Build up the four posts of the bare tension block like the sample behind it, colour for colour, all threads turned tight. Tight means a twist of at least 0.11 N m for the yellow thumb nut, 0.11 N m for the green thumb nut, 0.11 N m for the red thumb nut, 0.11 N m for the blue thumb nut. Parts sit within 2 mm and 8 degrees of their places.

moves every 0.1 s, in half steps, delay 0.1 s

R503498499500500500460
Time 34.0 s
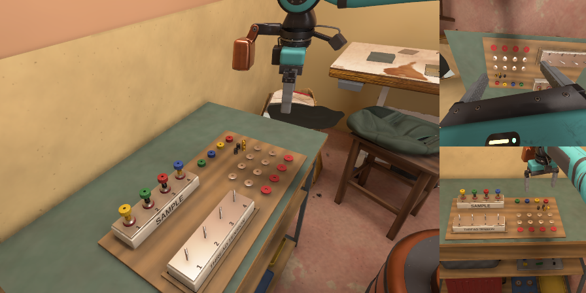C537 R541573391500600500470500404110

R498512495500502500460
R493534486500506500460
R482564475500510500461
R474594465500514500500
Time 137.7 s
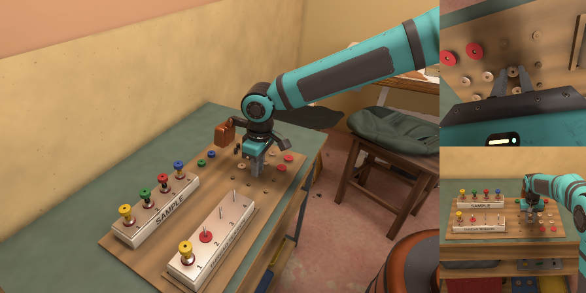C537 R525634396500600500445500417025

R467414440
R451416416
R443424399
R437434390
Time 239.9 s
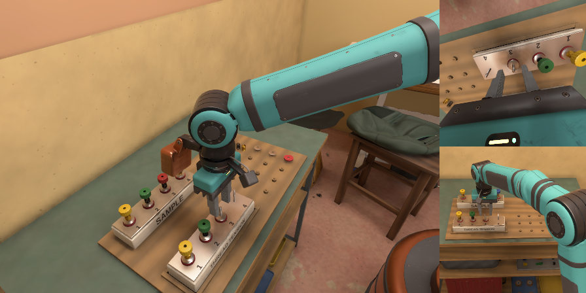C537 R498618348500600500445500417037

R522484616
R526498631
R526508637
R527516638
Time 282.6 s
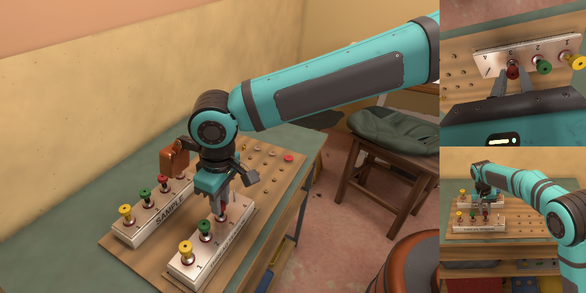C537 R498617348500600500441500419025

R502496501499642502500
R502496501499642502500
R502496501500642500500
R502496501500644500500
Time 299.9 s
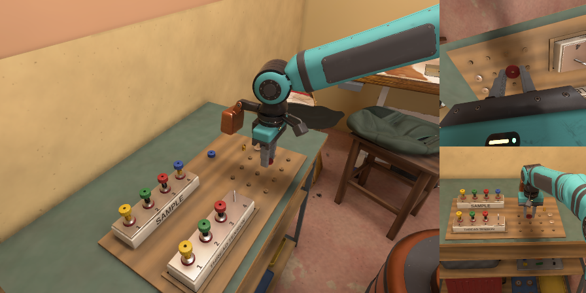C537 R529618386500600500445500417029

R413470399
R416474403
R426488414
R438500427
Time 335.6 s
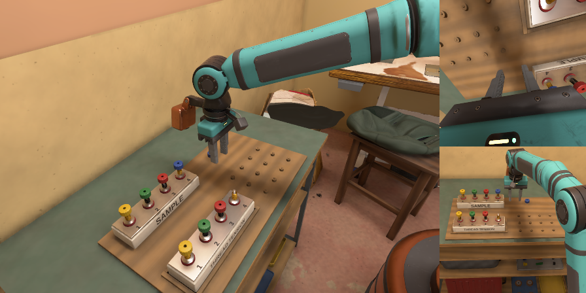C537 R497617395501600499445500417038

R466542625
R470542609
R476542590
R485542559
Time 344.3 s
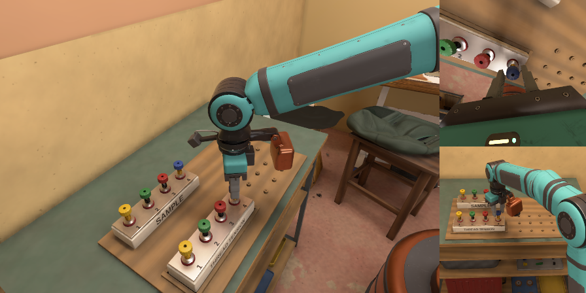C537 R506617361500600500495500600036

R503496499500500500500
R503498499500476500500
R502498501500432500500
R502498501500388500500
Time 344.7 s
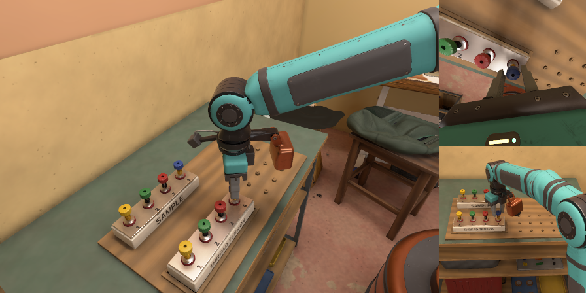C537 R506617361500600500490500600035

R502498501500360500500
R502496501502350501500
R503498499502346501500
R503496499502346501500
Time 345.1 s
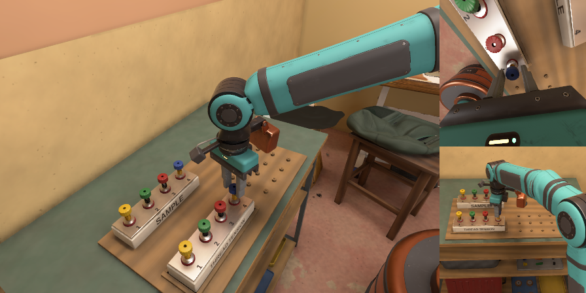C537 R506617361500600500427500568035

R503498499500346500500
R502498501500346500500
R502498501500346500500
R502498501500346500500
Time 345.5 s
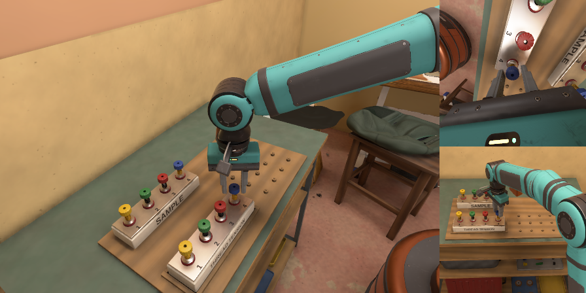C537 R506617361500600500400500491035

R502496501500348500500
R502496501499348502500
R502496501499348502500
R502498501499346502500
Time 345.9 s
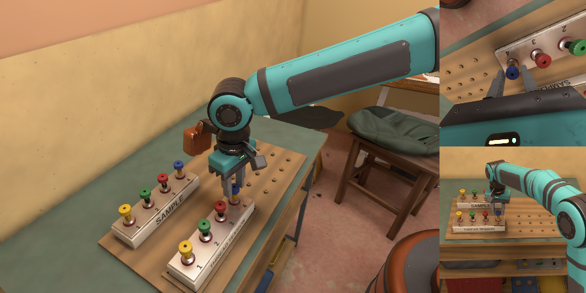C537 R506617361500600500440500420035

R503498499500346500500
R502498501500346500500
R502498501500346500500
R502496501500346500500
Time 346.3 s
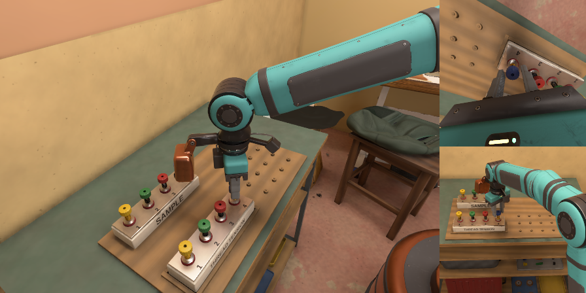C537 R507617361500600500519500402035

R502498501500346500500
R503496499500346500500
R502498501500348500500
R502498501500348500500
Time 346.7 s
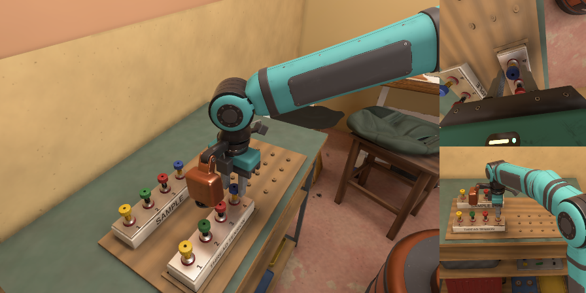C537 R507617361500600500586500448035

R500498500500348500500
R500498500500346500500
R501496498501346498500
R502496501501346498500
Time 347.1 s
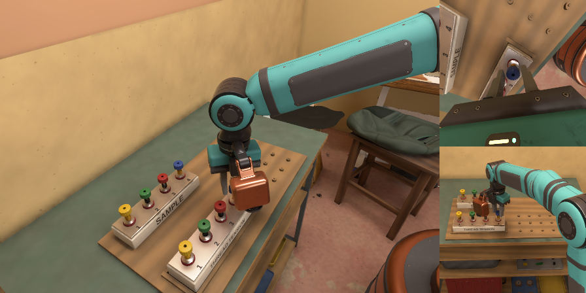C537 R506617361499600500596501528035

R502498501501346498500
R502498501500372500500
R502498501500416500500
hold
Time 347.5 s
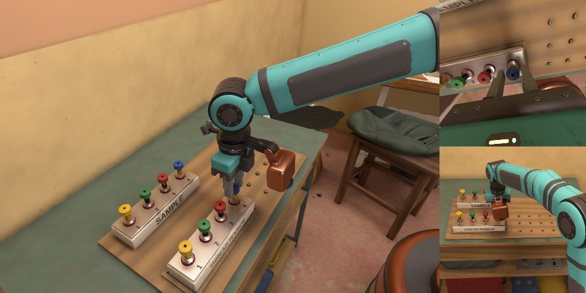C537 R506617361500600500548500588035

hold
R503498499500498500465
R503498499500500500500
hold
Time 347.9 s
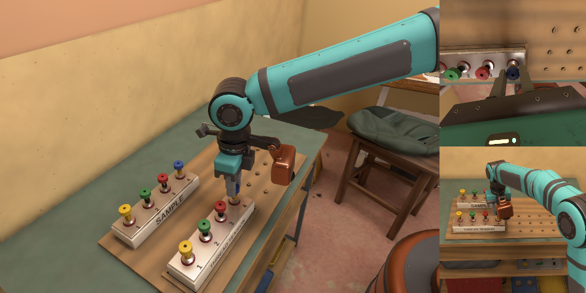C537 R506617361500600500538500593027

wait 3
R503498499500546500500
R503498499500592500500
R503498499500634500500
R503498499500648500500
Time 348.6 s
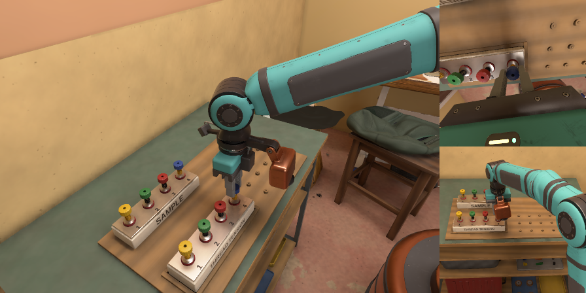C537 R506617361500600500553500585025

R503498499500654500500
R503498499500654500500
R501498498500656500500
R501498498499654502500
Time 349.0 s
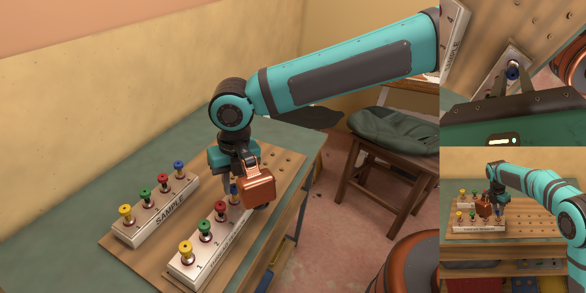C537 R507617361500600500598500520025

R501498498499654502500
R501498498499654502500
R501498498499656502500
R500496500499656502500
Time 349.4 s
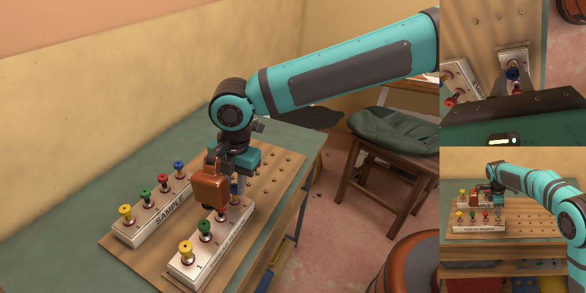C537 R507617361500600500581500441025

R500496500499656502500
R498496499499654502500
R498496499499654502500
R498496499499654502500
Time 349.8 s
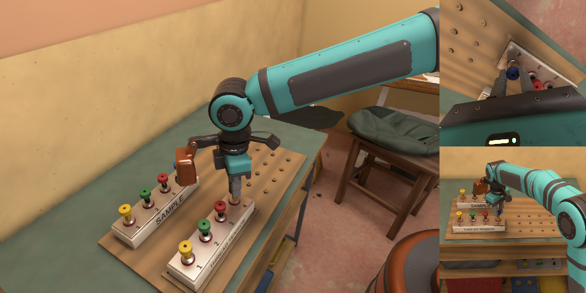C537 R507617361500600500510500400025

R498496499499654502500
R500496500499654502500
R500496500502656501500
R499496502502656501500
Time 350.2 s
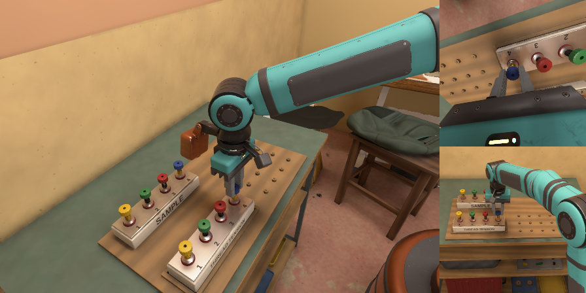C537 R507617361500600500433500426025

R499496502502656501500
R499496502500654500500
R499496502500654500500
R499496502502654501500
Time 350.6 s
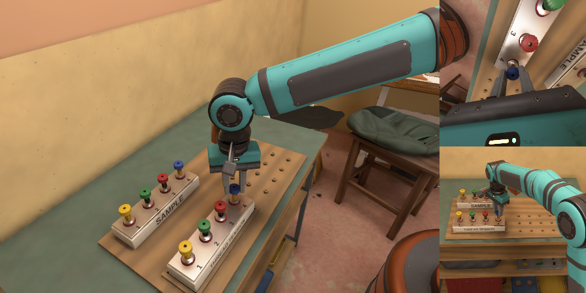C537 R507617360500600500400500500025

R501496503502654501500
R502496501500654500500
R502496501500656500500
R502496501500648500500
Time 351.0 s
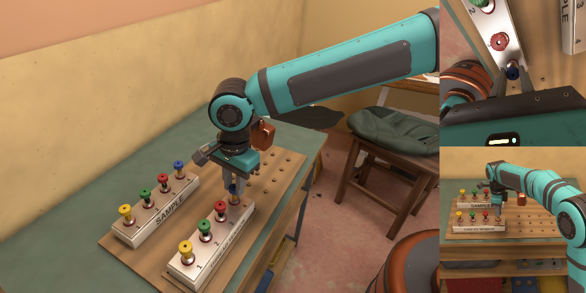C537 R506617361500600500433500574025

R502496501500608500500
R502496501500562500500
hold
hold
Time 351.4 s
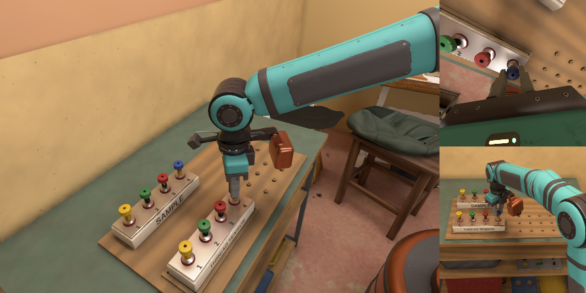C537 R506617361500600500492500600025

hold
hold
R502496501500500500510
hold
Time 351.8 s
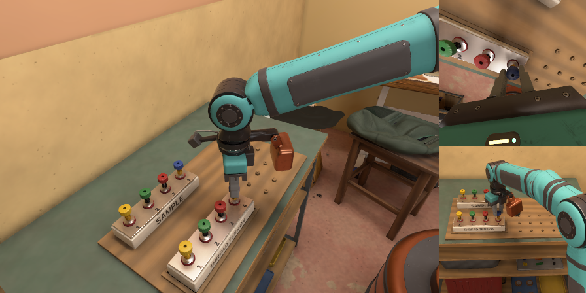C537 R506617361500600500495500600025

hold
hold
R503498499500474500500
R503498499500430500500
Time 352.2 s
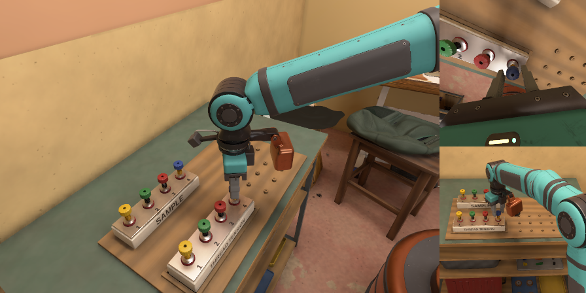C537 R506617361500600500495500600035

R503498499500388500500
R502498501500360500500
R502498501502350501500
R502496501502346501500
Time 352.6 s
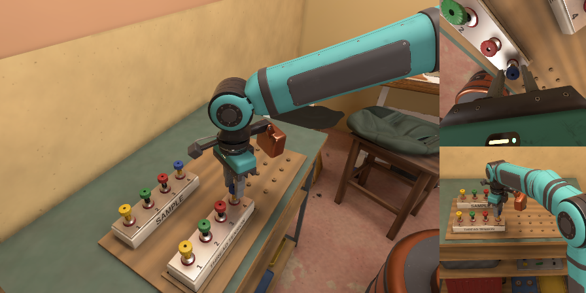C537 R507617361500600500442500582035

R502496501502346501500
R503496499500346500500
R502498501500348500500
R503498499500348500500
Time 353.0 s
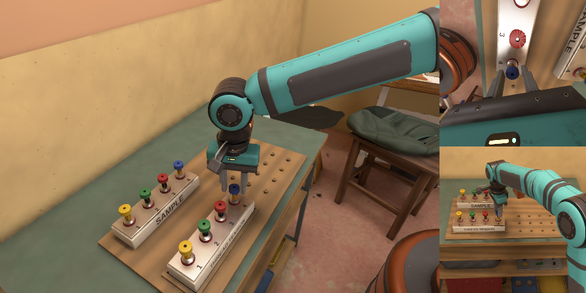C537 R507617361500600500401500512035

R502498501500348500500
R502498501499346502500
R502498501499346502500
R502498501499346502500
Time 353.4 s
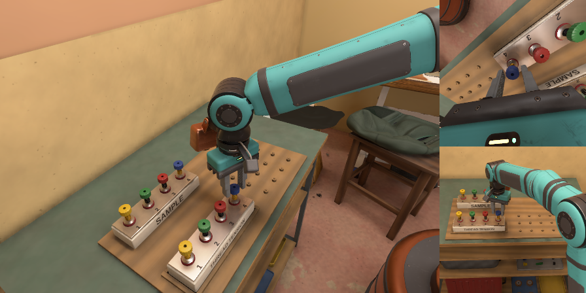C537 R507617361500600500424500434035

R503496499500346500500
R501496498500346500500
R500496500500346500500
R502498501500346500500
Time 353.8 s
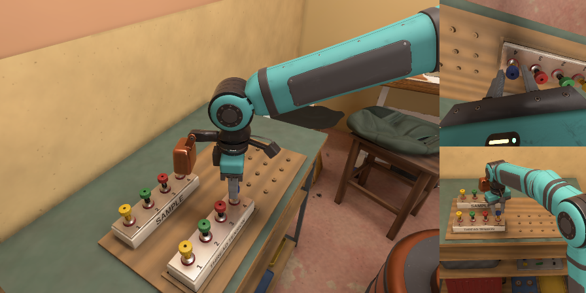C537 R507617361500600500498500400035

R502498501500348500500
R502498501500348500500
R502498501500348500500
R502498501500346500500
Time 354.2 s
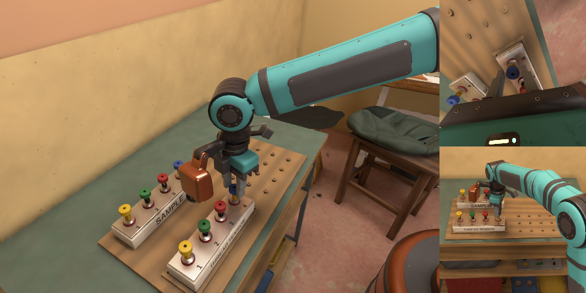C537 R506617361500600500573500431035

R502498501500346500500
R502496501500346500500
R502496501500346500500
R502496501501346498500
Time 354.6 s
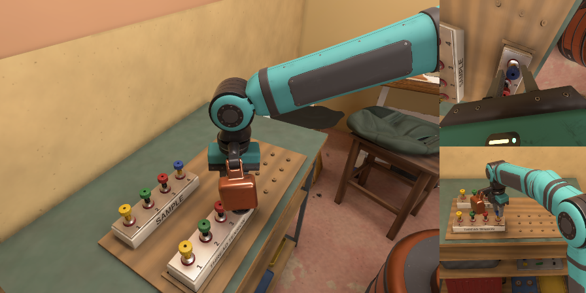C537 R507617361499600500600501508035

R503498499501346498500
R501498498501346498500
R501498498500372500500
R502498501500416500500
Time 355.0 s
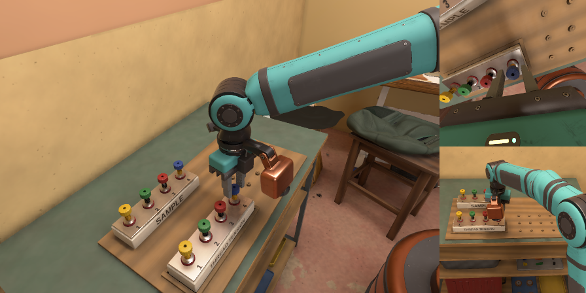C537 R507617361500600500561500579035

R502498501
hold
R502498501500498500464
hold
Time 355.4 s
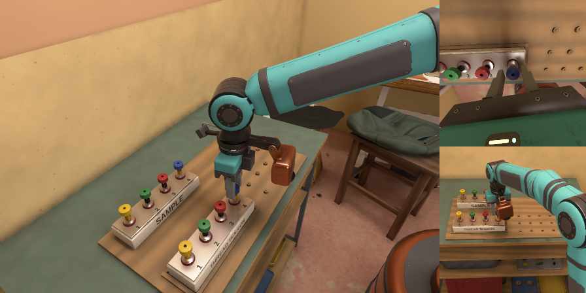C537 R506617361500600500538500593035

R502496501
hold
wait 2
R503496499500546500500
R503496499500592500500
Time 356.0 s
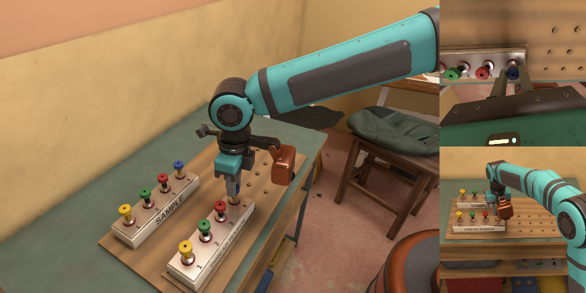C537 R507617361500600500538500592025

R503496499500634500500
R503496499500648500500
R503496499500652500500
R501496498500652500500
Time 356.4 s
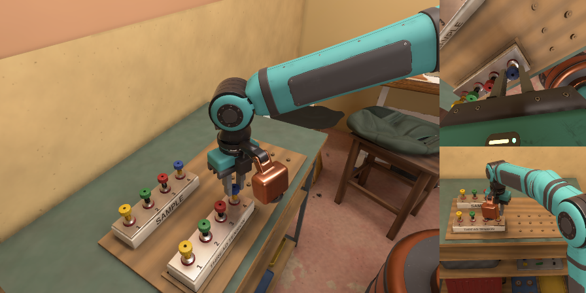C537 R507617361500600500587500548025

R500496500498654499500
R500496500498654499500
R500496500500654500500
R500496500499654502500
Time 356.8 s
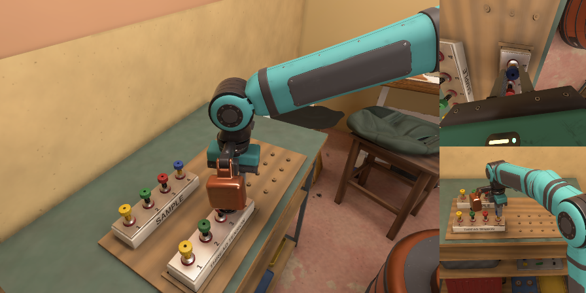C537 R507617361500600500595500468025

R501496498499654502500
R500496500499654502500
R500496500499654502500
R500496500499654502500
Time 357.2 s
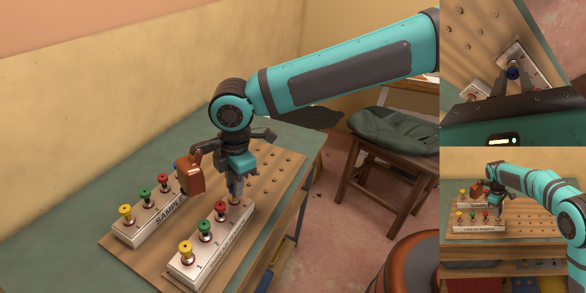C537 R507617361500600500539500408025

R500496500499654502500
R500496500499652502500
R500496500499652502500
R500496500499654502500
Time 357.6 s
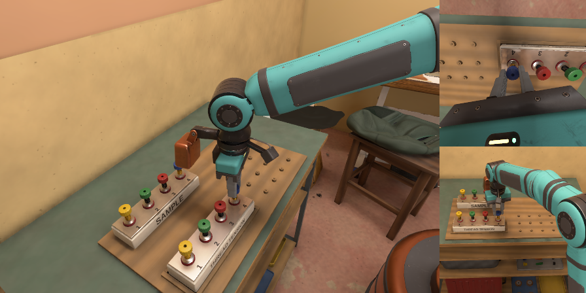C537 R507617361501600500458500409025

R500496500499654502500
R500496500499654502500
R500496500501654503500
R500496500502654501500
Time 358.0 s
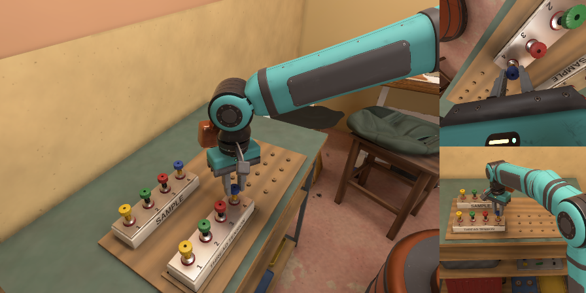C537 R507618361500600500405500470025

R500496500502654501500
R500496500500654500500
R502496501500652500500
R502496501500652500500
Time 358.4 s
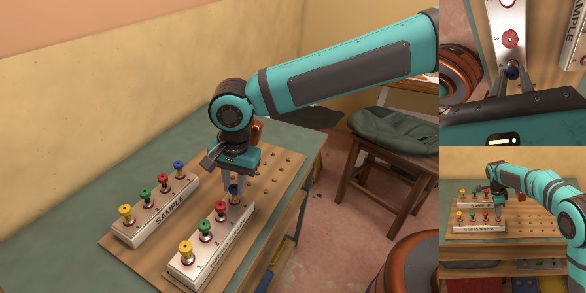C537 R507618361500600500414500551025

R502496501500652500500
R502496501500646500500
R502494501500608500500
R502494501500562500500
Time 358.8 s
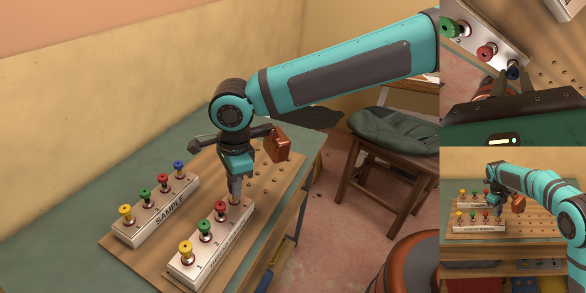C537 R506618361500600500478500597025

hold
hold
hold
hold
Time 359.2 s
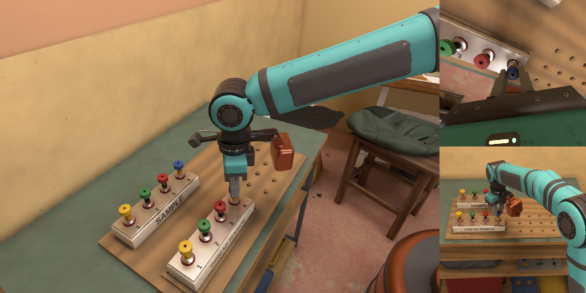C537 R506618361500600500495500600025

R502494501500500500510
hold
hold
hold
R503500499500476500500
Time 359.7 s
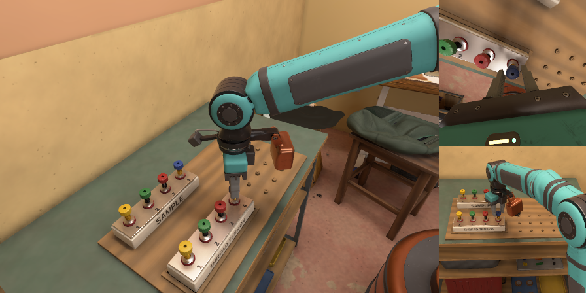C537 R507617361500600500495500600035

R503500499500432500500
R503498499502388501500
R502498501502360501500
R502498501502350501500
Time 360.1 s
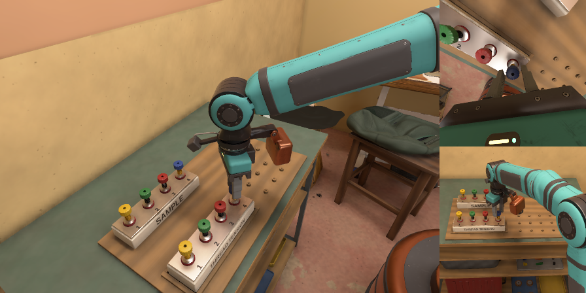C537 R507617361500600500469500595035

R502498501500348500500
R500498500500346500500
R500496500500346500500
R503496499502346501500
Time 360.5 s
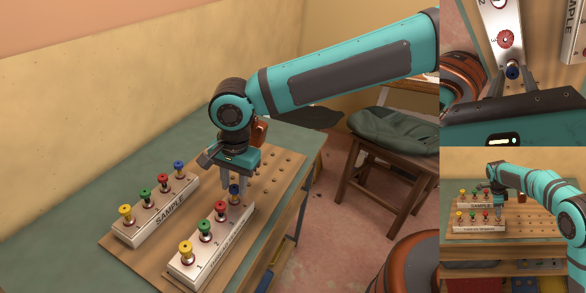C537 R507617361500600500414500552035

R503496499502346501500
R503498499502346501500
R502498501500346500500
R502498501500348500500
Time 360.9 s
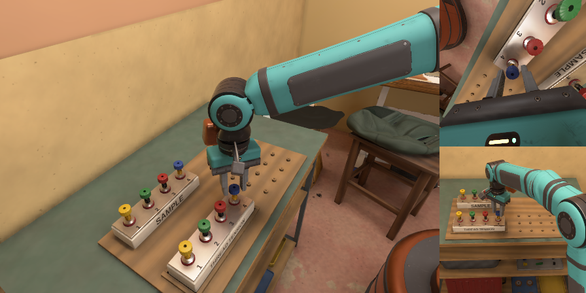C537 R507617361500600500408500461035

R502498501500348500500
R502498501500348500500
R502498501500346500500
R502498501500346500500
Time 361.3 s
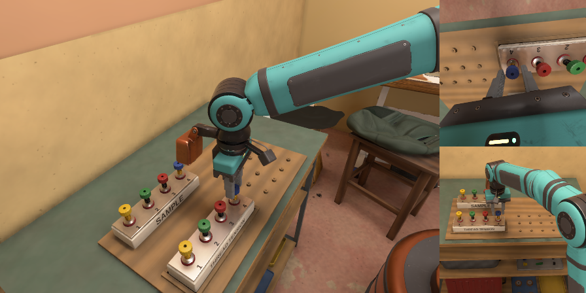C537 R506617361500600501467501406035

R502496501498346499500
R502496501498346499500
R502496501498346499500
R502498501500346500500
